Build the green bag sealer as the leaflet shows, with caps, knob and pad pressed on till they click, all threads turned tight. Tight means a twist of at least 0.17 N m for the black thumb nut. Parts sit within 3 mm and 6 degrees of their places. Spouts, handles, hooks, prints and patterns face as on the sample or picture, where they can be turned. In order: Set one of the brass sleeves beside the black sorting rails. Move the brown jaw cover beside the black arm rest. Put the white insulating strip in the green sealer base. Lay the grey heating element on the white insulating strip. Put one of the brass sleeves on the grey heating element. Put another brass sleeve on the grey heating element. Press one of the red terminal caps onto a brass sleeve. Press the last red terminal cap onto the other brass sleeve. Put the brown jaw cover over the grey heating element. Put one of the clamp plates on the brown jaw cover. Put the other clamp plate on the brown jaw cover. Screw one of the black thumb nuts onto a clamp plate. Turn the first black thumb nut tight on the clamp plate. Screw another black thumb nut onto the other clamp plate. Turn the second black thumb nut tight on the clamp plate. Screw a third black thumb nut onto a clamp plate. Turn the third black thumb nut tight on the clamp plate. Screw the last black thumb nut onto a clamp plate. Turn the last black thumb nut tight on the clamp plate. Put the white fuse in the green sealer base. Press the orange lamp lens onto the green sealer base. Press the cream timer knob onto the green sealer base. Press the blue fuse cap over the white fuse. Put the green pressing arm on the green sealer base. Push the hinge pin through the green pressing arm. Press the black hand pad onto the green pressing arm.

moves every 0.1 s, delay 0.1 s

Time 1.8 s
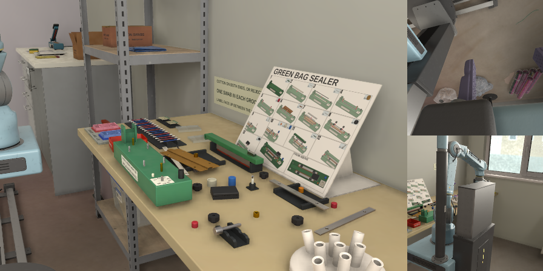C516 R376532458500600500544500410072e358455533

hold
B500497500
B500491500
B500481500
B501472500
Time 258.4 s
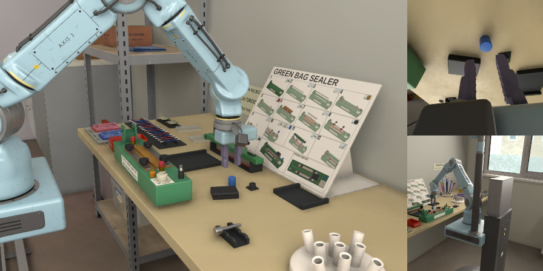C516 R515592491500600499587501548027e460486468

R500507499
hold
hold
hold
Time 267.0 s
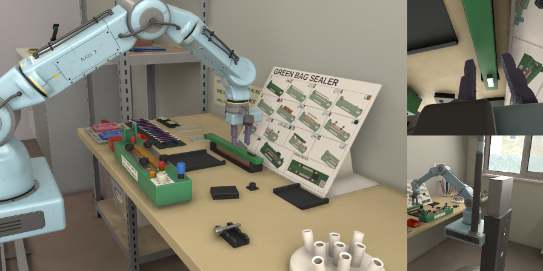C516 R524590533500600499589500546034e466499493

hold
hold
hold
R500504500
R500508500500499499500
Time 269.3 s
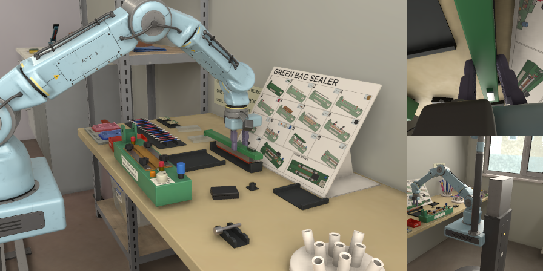C516 R523592533501600499588500547027e466500493

R469466482
R462472479500501501500
R458478478
R457481477
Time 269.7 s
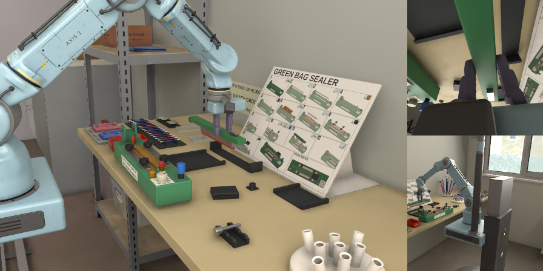C516 R509579525501600499589499546027e455484486

R456483475
R456486475500501500500
R455489475
R455491475500501501500
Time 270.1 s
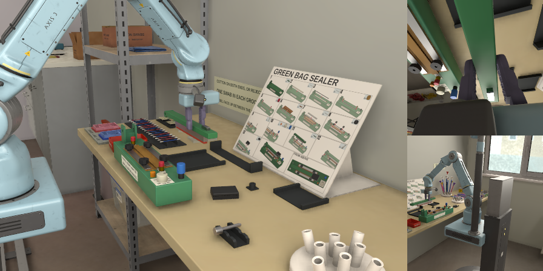C516 R489572514501600499589499545027e441469479

R455493474
R456496475
R461500478
R468504483500501501500
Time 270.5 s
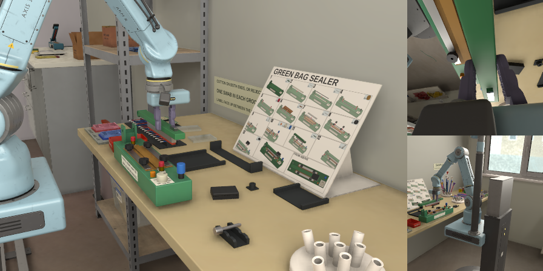C516 R470570503501600499590500544027e425460473

R481508489
R491509495
R497506499500500500500
hold
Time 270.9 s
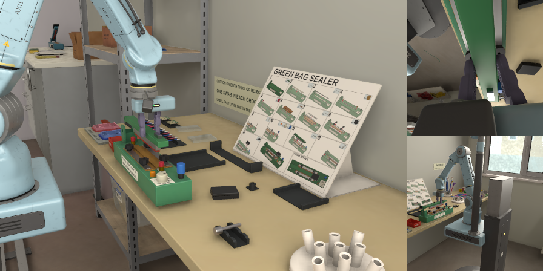C516 R462573499500600499590501543027e421458472

hold
hold
R501501500503501496500
R500504500505501492500
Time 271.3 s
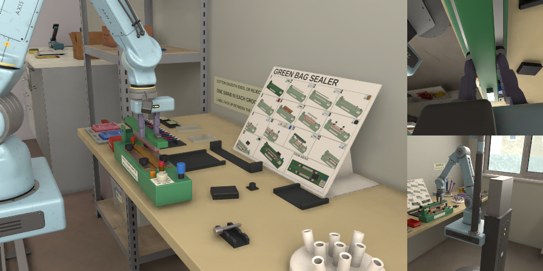C516 R462574499501600499590499543027e421458472

R499504499504500492500
R500504500502500495500
R500503500501499498500
R500502500500498500500
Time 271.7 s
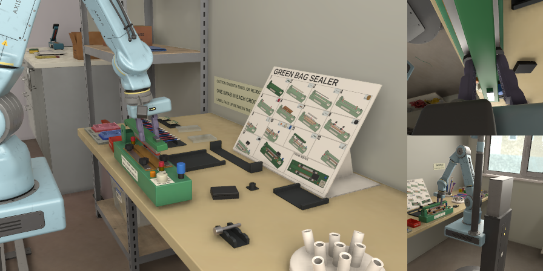C516 R462576499511599504590489542027e419457472

R500502499499498502500
R500504500498499504500
R500506501497501506500
R501507501497501507500
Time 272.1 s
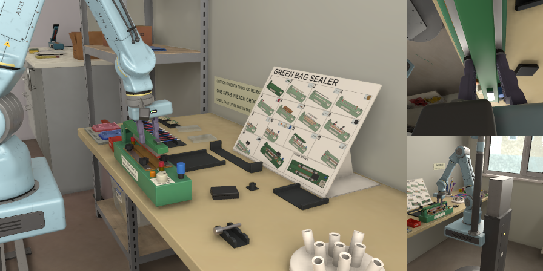C516 R462577499506600501590494544027e421458472

R501508501498500505500
R500508500
R499506500
R500504500
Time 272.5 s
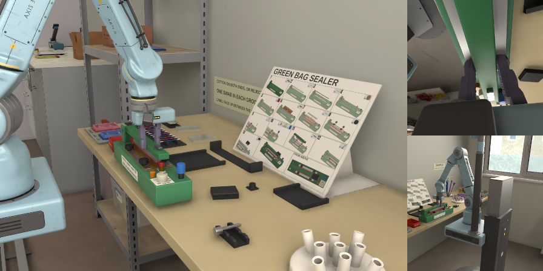C516 R463581499501600498590500544027e427461474

hold
hold
R500501500500501500510
R500501500500501500506
hold
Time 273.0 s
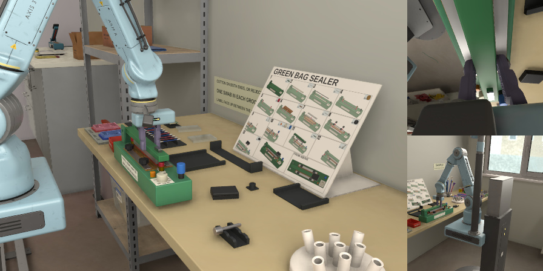C516 R462582499501600499590500544028e428461474

hold
R500499500
R499498499
R498497499
R499491499
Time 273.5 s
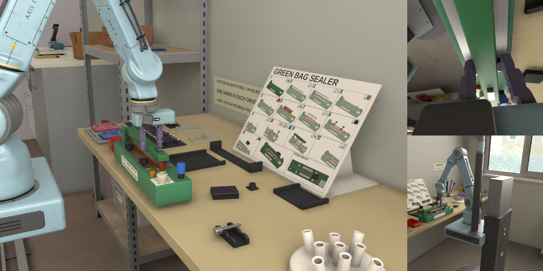C516 R462582499501600499590500543033e428461474

R501484497500501500489
R509480485500506500500
R517481472500513500500
R523488462500520500500
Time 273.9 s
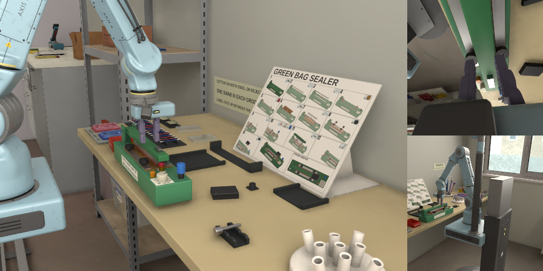C516 R464576496501600499592500540022e423458471

R526496458500524500500
R528501456500526500500
R528504455500527500500
R527507456500526500500
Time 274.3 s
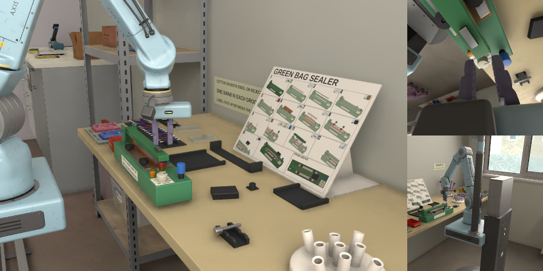C516 R474573478500600499600500506022e424459464

R527509456500526500500
R526511457500526500500
R526513457500526500500
R527515457499526499500
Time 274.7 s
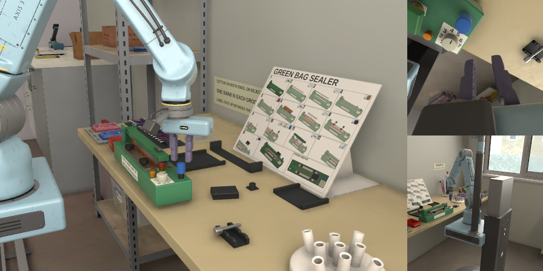C516 R486576458500600499594500466022e433464458

R526516458499526499500
R525519459500526500500
R524522462500526500500
R519524469500525500500
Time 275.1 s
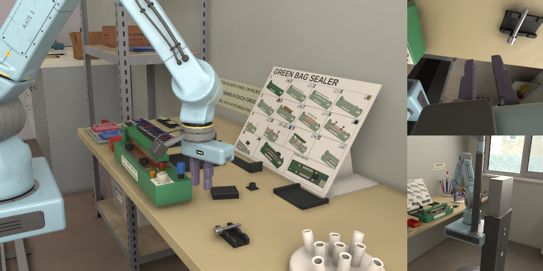C516 R497584439500600499573500432022e444472451

R514524477500522499500
R508520487500515499500
R503514496500507500500
R500507499
